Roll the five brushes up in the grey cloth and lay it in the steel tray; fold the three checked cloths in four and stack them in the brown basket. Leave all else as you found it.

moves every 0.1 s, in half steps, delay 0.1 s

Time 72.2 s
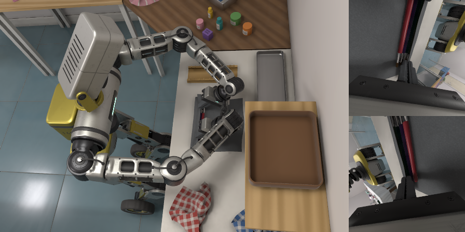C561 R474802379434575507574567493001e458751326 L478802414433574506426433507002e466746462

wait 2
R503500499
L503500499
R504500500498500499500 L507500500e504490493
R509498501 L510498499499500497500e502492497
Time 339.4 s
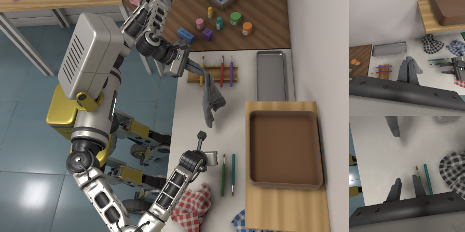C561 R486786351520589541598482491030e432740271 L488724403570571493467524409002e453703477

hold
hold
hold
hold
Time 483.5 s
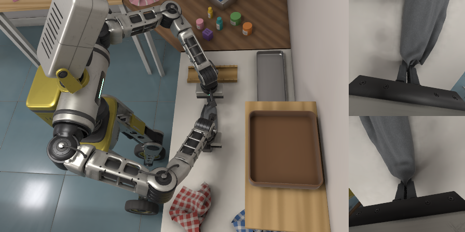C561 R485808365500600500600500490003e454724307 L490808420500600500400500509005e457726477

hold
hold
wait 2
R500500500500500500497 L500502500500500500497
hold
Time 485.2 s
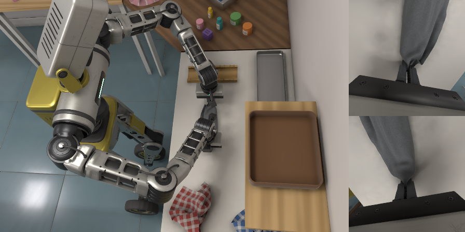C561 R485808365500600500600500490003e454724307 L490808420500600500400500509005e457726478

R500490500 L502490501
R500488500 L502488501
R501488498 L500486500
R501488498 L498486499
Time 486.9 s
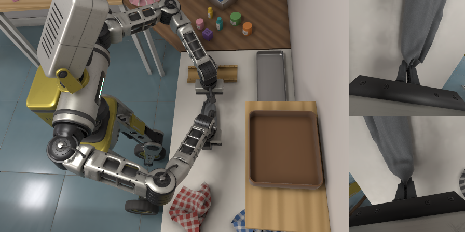C561 R486801365500600500600500490003e455720305 L490801420500600500400500509005e456723479

R500494507499502497500 L503494506500502496500
R501492510499504495500e507486508 L504492509499502495500
R501490514500504493500e507486508 L507490511499504495500
R500488516500504493500 L508488514500504493500
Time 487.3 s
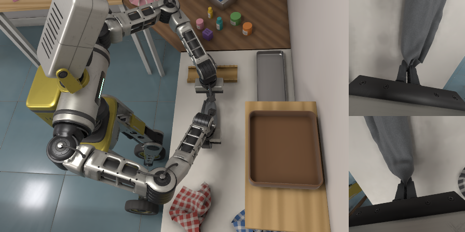C561 R486800366503600499599497488003e455718306 L491800422503600500401503511005e455722482

R501488519499504490500 L512486516499504490500
R501486519497504489500 L512486519497506489500
R501486519497504489500 L512486519497506489500
R501484519499506490500 L511486518499504490500
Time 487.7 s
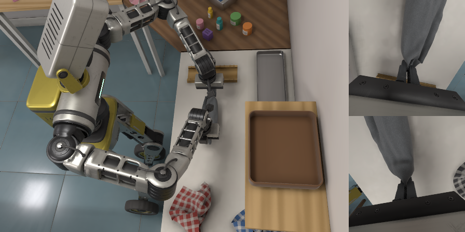C561 R486798370509600498599491486003e456717308 L493798425509600498401509514005e453721485

R500486521499506490500 L511484518499506490500
R501486522499504490500 L512484519499506490500
R501484522497504489500 L512486519499504490500
R502484520497506489500 L511486518499504490500
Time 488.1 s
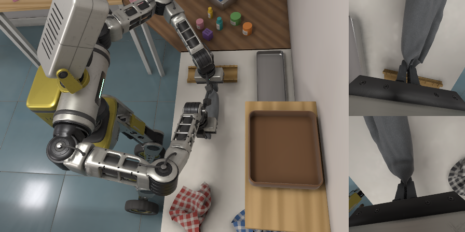C561 R486795375516599497597484482003e457716311 L496794429517599497403517518005e450719489

R502486517499506490500 L509486517497506489500
R500488516501504491500 L510488515498506492500
R499490513500502493500 L508490514500504493500
R500492512499502495500 L507492508499502495500
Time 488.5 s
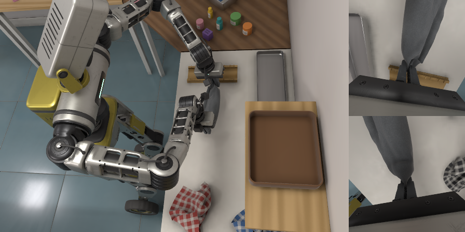C561 R486791379523597495595476479003e458714315 L498791433524597495405524522005e447717493

R500494507498502496500 L505494507498502496500
R501496505499502497500 L504496505499502497500
hold
R500500500 L500500500
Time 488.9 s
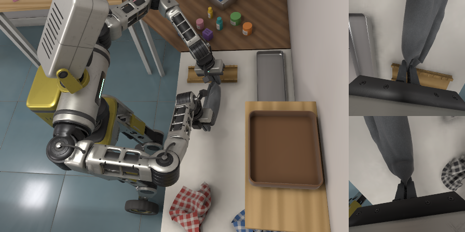C561 R486790380526596493594473478003e459714317 L499790434527596493407528523005e445717495

hold
hold
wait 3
B501500501
B501500502
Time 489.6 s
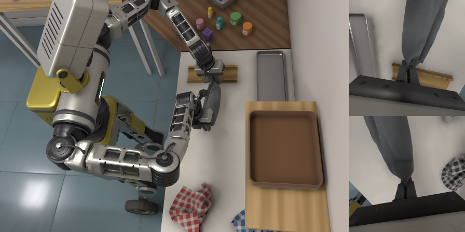C561 R486790381527596494594473478003e459714317 L499790434527596493407528523005e445717495

B502500502
B502500503
B502500503
B503500504
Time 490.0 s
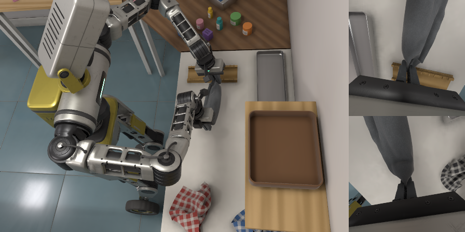C561 R487790381527596494594473478003e460714317 L499790435527596494406528522005e445717495

B503500504
B503500504
B504500505
B504500505
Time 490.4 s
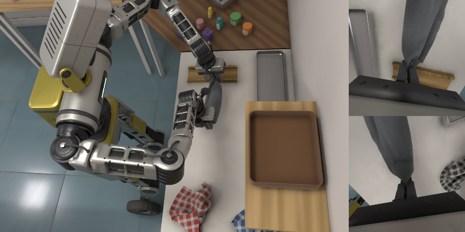C561 R488790382527596494594473479003e462714318 L500790437527596494406528521005e445717496

B504500506
B504500506
B505500506
B505500506
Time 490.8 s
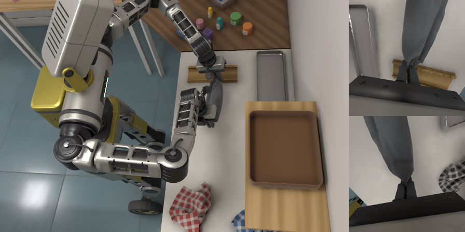C561 R490790384527596495594473481003e465714320 L501790439527596494406528519005e445717497

B505500507
B505500507
B505500507
B505500507
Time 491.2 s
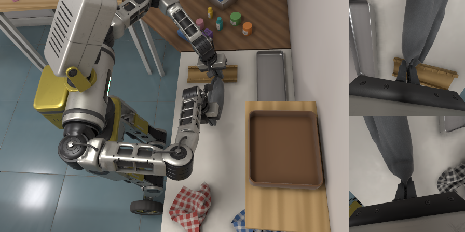C561 R492790386527596495595473483003e469714321 L502790441527596495406528517005e445717498

B506500507
B506500507
B505500508
B505500508
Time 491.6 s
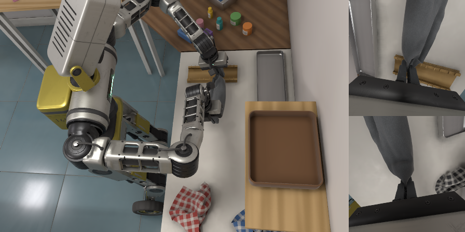C561 R495790389527596496595473485003e473714323 L504790444527596496405528515005e444717500

B505500507
B505500507
B505500507
B505500506
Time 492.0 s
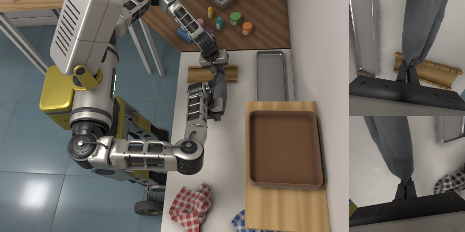C561 R497790391527596496595473487003e476714325 L504790446527596496405528513005e444717501

B505500506
B505500506
B504500506
B504500505
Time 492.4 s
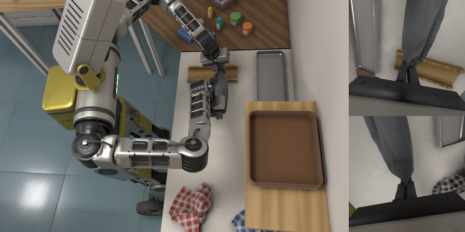C561 R499790393527596497596473489003e480714327 L505790449527596497405528511005e444717502

B504500505
B504500505
B503500504
B502500504
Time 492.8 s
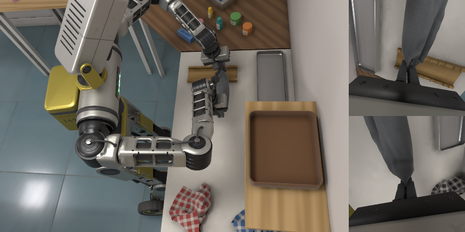C561 R501790395527596497596473491003e482714328 L506790450528596497404528510005e444717503

B502500503
B502500503
B502500502
B502500502
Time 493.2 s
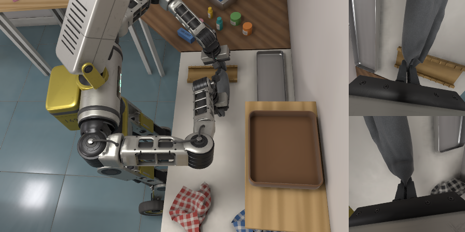C561 R501790396527596498596473491003e484714329 L506790451528596497404528509005e444717503

hold
hold
hold
B500500501
B501500502
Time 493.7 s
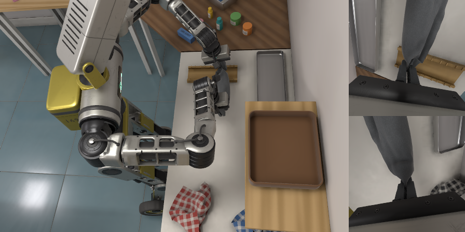C561 R502790396527596498596473492003e484714329 L506790451528596498404528509005e444717503

B503500503
B504500504
B504500505
B504500506
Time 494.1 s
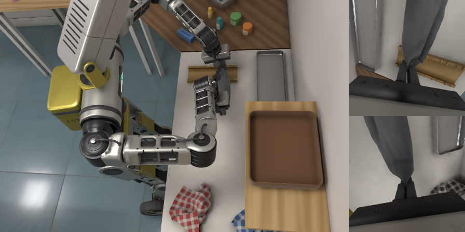C561 R502790397527596498596473492003e486714330 L507790452528596498404528508005e444717504

B504500507
B505500507
B505500507
B505500506
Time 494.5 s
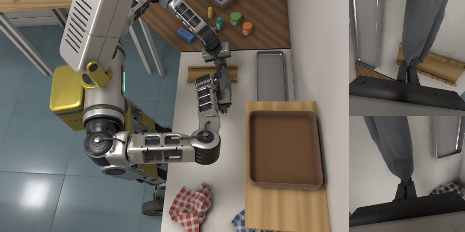C561 R504790399527596498596473494003e489714332 L507790455528596498404528506005e443717505

B505500506
B505500506
B504500506
B503500505
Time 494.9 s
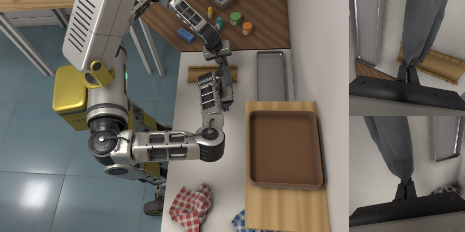C561 R506790402527596499596473496003e492714334 L508790457528596499404528504005e443717506

B503500504
B502500503
B502500502
hold
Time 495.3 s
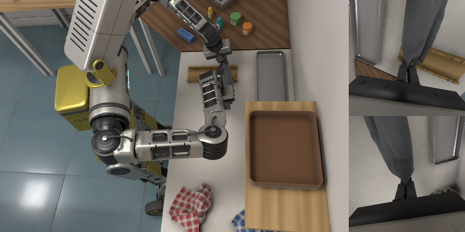C561 R507790403527596499596473497003e494714335 L509790459528596499404528503005e443717507

hold
hold
R501500501 L503500503
R506500503500500497500 L507500504500500497500
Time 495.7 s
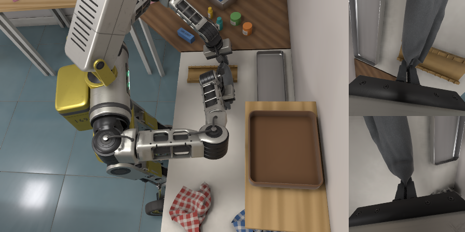C561 R507790403527596499596473498003e494714335 L509790459528596499404528503005e443717507

R510500507500502497500 L513500506
R515500511500502494500 L517500511500502494500
R519500515500502494500 L525500512498504493500
R522502515500502492500 L528500514500502492500
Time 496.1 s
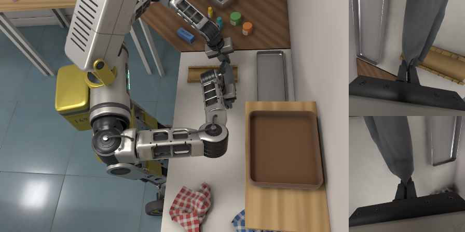C561 R510790405530596499595470497003e494714337 L511790460530595499405530504005e443717507

R525502517500502492500 L532500516500502492500
R525500517500504492500 L532502516500504492500
R526500516500504492500 L531502517500504492500
R526500516500502492500 L532500518500502492500
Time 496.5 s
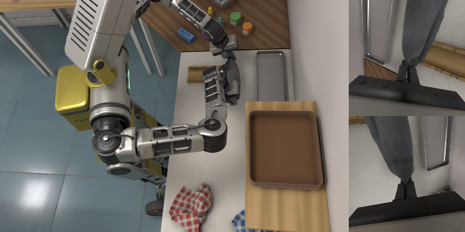C561 R515790408535594498593465495003e493715342 L518790464535593498407536506005e443717506

R528500517501502490500 L533500517500502492500
R526500519501504490500 L532500516500504492500
R526502516500504492500 L532500516500502492500
R526500513500502492500 L532500513500502492500
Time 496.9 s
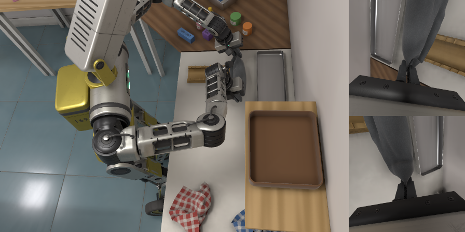C561 R521791412541591497591459492003e493716346 L525791467541591496409541508005e444718506

R529500510500502492500 L533500508500502492500
R530502506 L533502506
R530502503500500494500 L530502503500500494500
R530502500500500494500 L530502500500500494500
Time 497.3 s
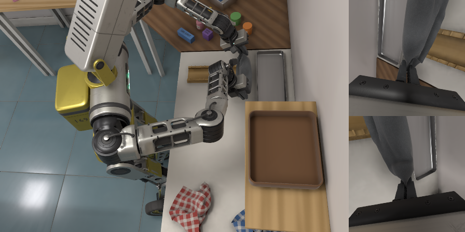C561 R528791414546589495588454491003e491717350 L533791470546589496412546508005e447720503

R531502499500500494500e499498510 L531502499500500494500
R531502499 L531502499
R531502499498500496500 L531502499498500496500e519502485
R532502497500500494500 L531502499500500494500e519500485
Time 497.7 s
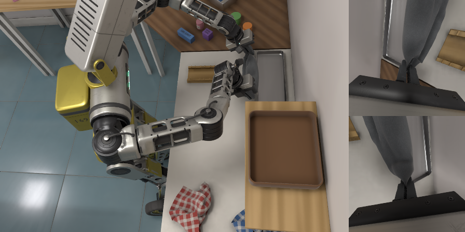C561 R534792414549587495587451491003e491717352 L540792469549587495413549508005e451721500

R531502499500500494500 L531502499500500494500
R530502497501500496500 L531502499501500496500
R530502497500500494500 L531502499500500494500
R532502497 L531502496
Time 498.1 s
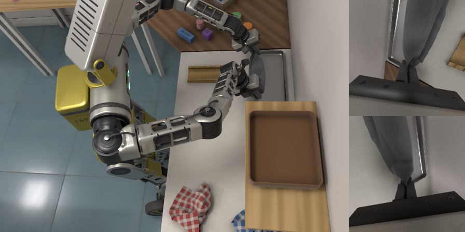C561 R540792414552585495585448492003e490718353 L546792469552585495415552508005e454721498

R531502499498500496500 L531502499500500497500
R531502499500500494500 L531502499500500494500
R530502500 L530502497500500494500
R528502499501500496500 L528502499500500494500
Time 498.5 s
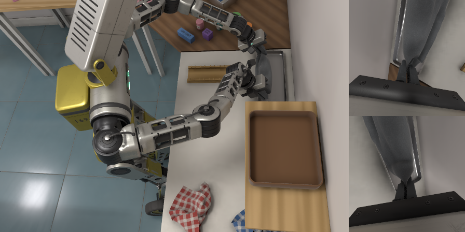C561 R548793413555583494583445492003e489721356 L553793468555583495417555508005e459724492

R524502497501500496500 L525500499
R521500498 L520502499500500497500
R514500499499500499500 L514500499
R507500501499500499500 L508500500
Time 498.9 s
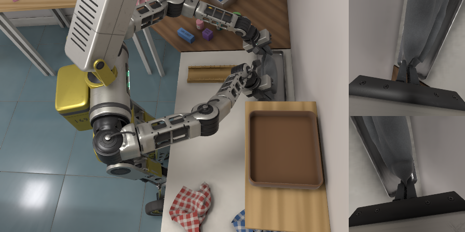C561 R553793413556582495582443492003e488722358 L558793468557582494418557508005e461725490

R503500500
hold
hold
hold
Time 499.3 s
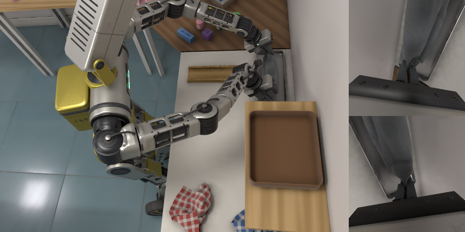C561 R554793413557582494582443492003e488722359 L559793468557582495418557508005e462725489

hold
R503502500 L503502500
R506504500 L506504500
R506508500501500499500 L507508498499500499500
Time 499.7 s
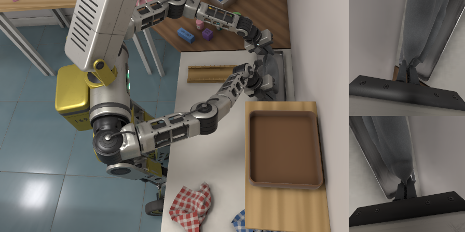C561 R554793413557582494582443492003e488722359 L560793468557582494418557508005e462725488

R508510500500498497500 L508510500
R513512498 L511512499500500497500
R511512499500500497500 L513512498
R511512499 L511512499
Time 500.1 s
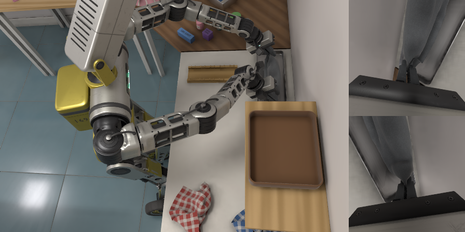C561 R557796412558581494581442492003e486724360 L562796468558581494419558508005e463727486

R508512500 L508510500
R504512501 L504512501
R500510500 L500512500
R497510500 L497512500
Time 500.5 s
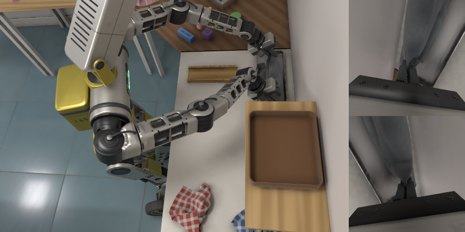C561 R558799413559581494580441492003e484727363 L563798468558581494419558508005e465728483

R497510500 L497510500
R496510502 L497510500
R494510500 L496508502
R494508500 L493508502
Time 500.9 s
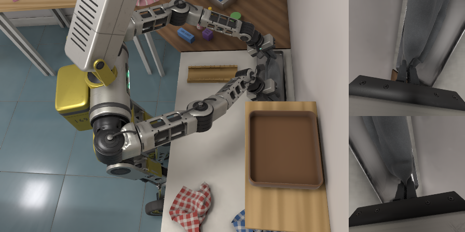C561 R557801413559581494580441492003e484728364 L563801468558581494419558508005e465730483

R493506499 L490508502
R492506500501500501500 L489506501
R490506502500500503500 L489506501
R490506502 L492506500500500503500
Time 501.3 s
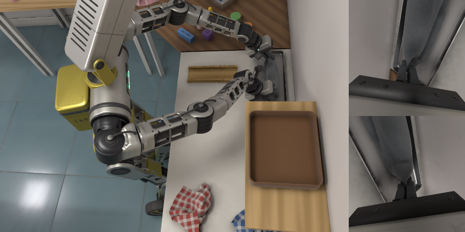C561 R556802413558581495581442492003e484729363 L561802468558581494419559508005e463730484

R490506502 L493506502
R493504499 L494504500
R496502499 L494504500
R500500500
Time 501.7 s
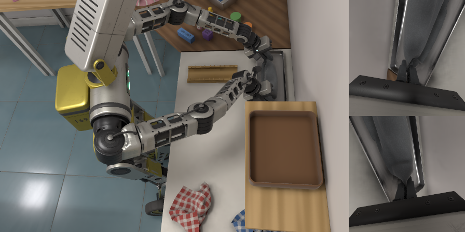C561 R554803413558582494581442492003e484729362 L559803468557582494419557508005e463730485

hold
hold
hold
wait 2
R500502500501500501490 L500500500500500500490
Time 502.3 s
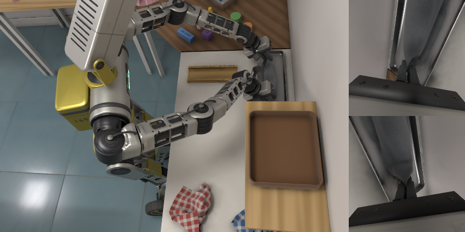C561 R554804413558582494581442492003e484729362 L559804468557582494419557508005e462731485

R500502500501500501510 L500500500500500500510
R500502500500500500509 L500502500500500500508
R500502500500500500509 L500502500500500500518
L500500500
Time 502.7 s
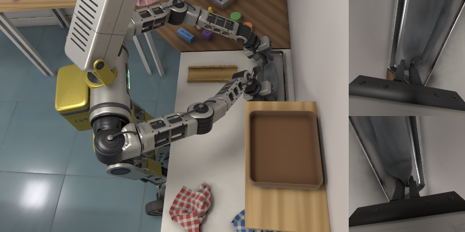C561 R554804413557582495581442492022e484729362 L559804468557582494418557508018e463731485

R500500500
hold
hold
hold
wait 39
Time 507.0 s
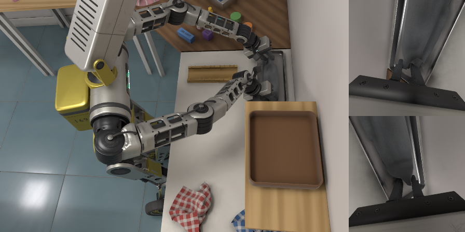C561 R554804413557582495581443492022e484729362 L559804468557582494418557508022e462731485

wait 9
L501500501
R500500497
R498498493 L500500506
R499498489 L500500508
R499498489499500501500 L501498511
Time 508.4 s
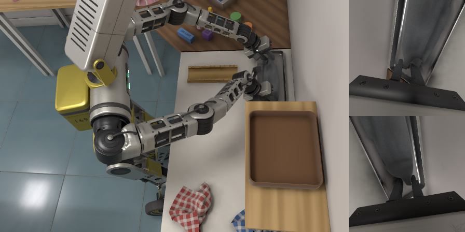C561 R554804412557582495582443492022e484729361 L559804469557582494418557508022e463731485

R499498489 L502498513
R499496489e509488487 L501498514
R498496487 L501496511
R495492490 L498492509
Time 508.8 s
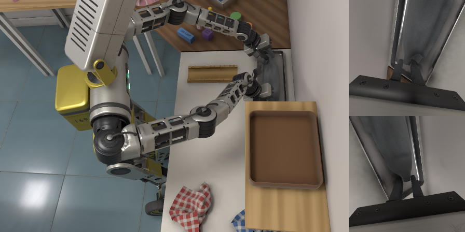C561 R553803409557582494582443492022e487727357 L559803472557582494418557508022e462730485

R494488492 L496488507
R490484496 L492482506e495482517
R489480498 L490480505
R487478499 L487478502
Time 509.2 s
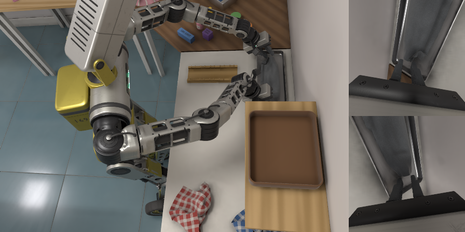C561 R552801408557582494582443492022e488725354 L558801473557582494419557508022e461728488

R486478498 L485478502
R479478500500500503500 L479478500500500503500
R467482500500500506500 L470480494500500506500
R456484498500500506500 L461482489500500508500
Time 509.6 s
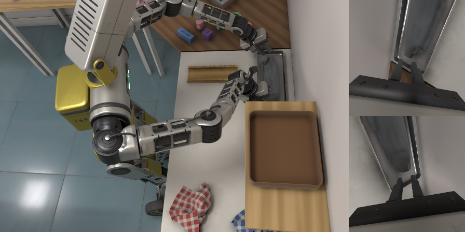C561 R548796408556583495582444492022e491721351 L555796473556582494418557508022e458725493

R448486498500500508503e509478481 L451484485502500510503
R440488497501500511500 L445484483501500511500
R436488499501500511500 L441484481501500511500
R436488499501502511500 L440486480502500513500
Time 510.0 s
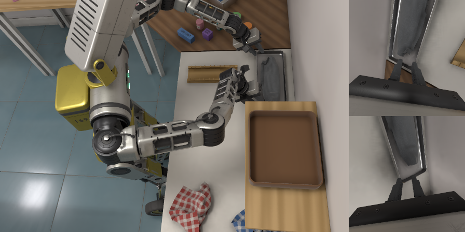C561 R537793407551586495585449492025e492717346 L545792471551586495414551508025e453721498

R436486499501502511500 L440486480501500514500
R435486497501500511500 L441484481501500514500
R433488499501500511503e504484487 L441484481501500514504
R435488497501500511500 L441484479501500511500e484482515
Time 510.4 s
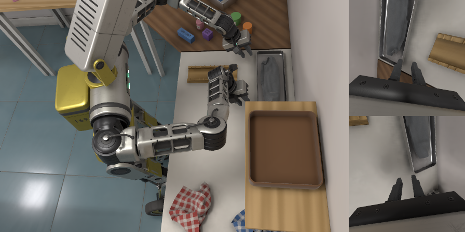C561 R523790407544590495589456491025e493715342 L532789466542590496410543508025e448718503

R436488499501500511500 L442486480501500511500
R443490500502500510500 L448486483501500511500
R452492499500500508500 L455488486501500511500
R465494500499500507500 L468490490500500508500
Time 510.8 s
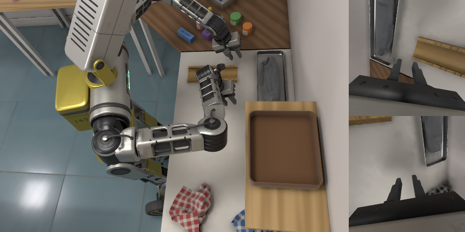C561 R509787407537593496592463491028e494712341 L519785462535594497407535509029e445715506

R479496500 L480494492
R490498499500500503500 L490498496500500503500
R497500500
hold
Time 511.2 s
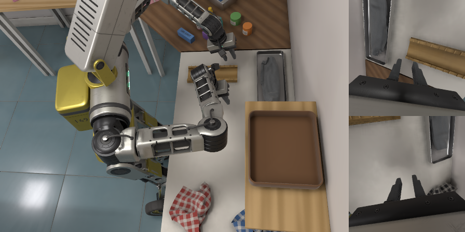C561 R504786406534594496594466491028e494712340 L514784461531595497405531509029e443714507

hold
R500500500 B500500499
B499500492
B498500478
